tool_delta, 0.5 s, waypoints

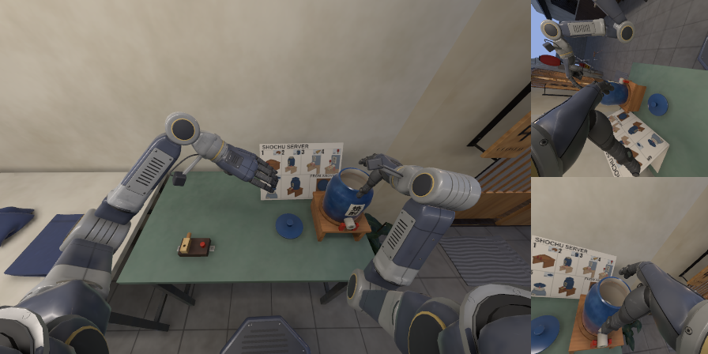R 298 395 375, -17 93 34, 35 -26 90, 96, tips 15 -12 123, 24 105 124, 6 106 125, -10 40 67, -22 39 60. L -50 399 367, 17 89 42, -90 -3 44, 96, tips 15 32 111, 21 -125 112, 4 -126 112, -12 -126 109, -29 -119 90. Base. Camera 786, 0 72 69, 100 0 0

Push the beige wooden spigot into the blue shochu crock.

R501499499500500500500t500500500i499500500m500500500r500500500l500500500 L501501499t500499501i501500500m500500500r500500500l499498497 B420564647
